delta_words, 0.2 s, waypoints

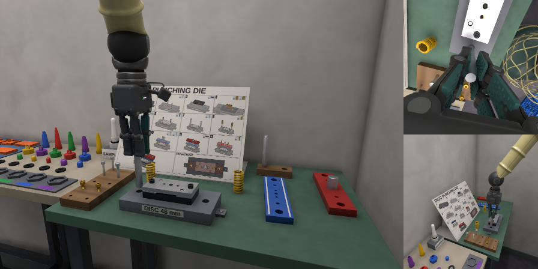R -154 174 564, 0 100 0, -29 0 -96, 11. Base. Camera 1114, 0 24 97, 100 0 0

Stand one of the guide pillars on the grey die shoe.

R down 10 tipaway 0 close 11 B500500500
